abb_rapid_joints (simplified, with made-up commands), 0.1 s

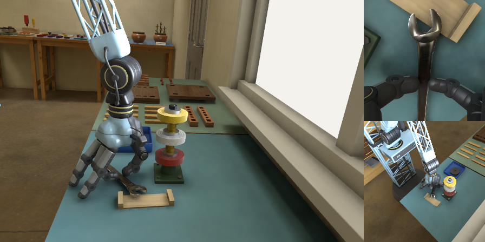R joints -4 31 -8 127 11 23 134, 567 -30 12, -1 0 -100, -84 -54 1, 12, tips 0 -20 158, 30 113 167, 0 16 160, -30 112 166. Torso joints 472. Camera 617 -749 441, 14 93 -34, 99 -12 8
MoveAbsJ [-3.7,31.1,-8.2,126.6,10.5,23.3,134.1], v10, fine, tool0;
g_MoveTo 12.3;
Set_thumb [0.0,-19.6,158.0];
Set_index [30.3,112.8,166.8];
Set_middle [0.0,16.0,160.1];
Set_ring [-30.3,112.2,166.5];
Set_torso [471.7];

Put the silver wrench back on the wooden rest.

MoveAbsJ [-4.1,30.3,-8.6,126.6,10.4,24.1,134.2], v40, fine, tool0;
g_MoveTo 0.0;
Set_thumb [0.0,-11.6,154.0];
Set_index [30.3,115.9,163.8];
Set_middle [0.0,5.0,154.1];
Set_ring [-30.3,110.2,168.5];
